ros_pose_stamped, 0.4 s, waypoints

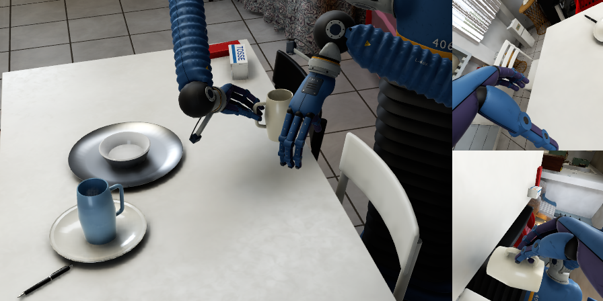R 514 -349 851, -57 59 -58, -73 -69 1, 0, tips 15 37 144, 23 57 142, 6 49 143, -10 49 138. L 781 -78 1015, 0 0 -100, -100 0 0, 116, tips 15 27 139, 23 -111 142, 6 -111 142, -10 -112 137. Camera 1933 497 1894, -68 -45 -57, -53 85 -4
right_pose: {position: {x: 0.5139, y: -0.3487, z: 0.8515}, orientation: {x: -0.815, y: 0.353, z: 0.424, w: 0.178}}
right_gripper: {position: 0.0005}
right_thumb: {thumb_x: 0.0150, thumb_y: 0.0375, thumb_z: 0.1440}
right_index: {index_x: 0.0231, index_y: 0.0572, index_z: 0.1417}
right_middle: {middle_x: 0.0062, middle_y: 0.0487, middle_z: 0.1429}
right_ring: {ring_x: -0.0103, ring_y: 0.0493, ring_z: 0.1381}
left_pose: {position: {x: 0.7809, y: -0.0780, z: 1.0154}, orientation: {x: 0.708, y: -0.707, z: -0.001, w: 0.000}}
left_gripper: {position: 0.1162}
left_thumb: {thumb_x: 0.0152, thumb_y: 0.0268, thumb_z: 0.1388}
left_index: {index_x: 0.0230, index_y: -0.1109, index_z: 0.1422}
left_middle: {middle_x: 0.0060, middle_y: -0.1109, middle_z: 0.1421}
left_ring: {ring_x: -0.0105, ring_y: -0.1116, ring_z: 0.1374}

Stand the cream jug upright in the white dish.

right_pose: {position: {x: 0.5672, y: -0.4887, z: 0.8613}, orientation: {x: -0.714, y: 0.527, z: 0.374, w: 0.271}}
right_gripper: {position: 0.0000}
right_thumb: {thumb_x: 0.0164, thumb_y: 0.0637, thumb_z: 0.1389}
right_index: {index_x: 0.0207, index_y: 0.0405, index_z: 0.1347}
right_middle: {middle_x: 0.0049, middle_y: 0.0380, middle_z: 0.1367}
right_ring: {ring_x: -0.0102, ring_y: 0.0459, ring_z: 0.1361}
left_pose: {position: {x: 0.7811, y: -0.0786, z: 1.0148}, orientation: {x: 0.707, y: -0.707, z: -0.002, w: 0.000}}
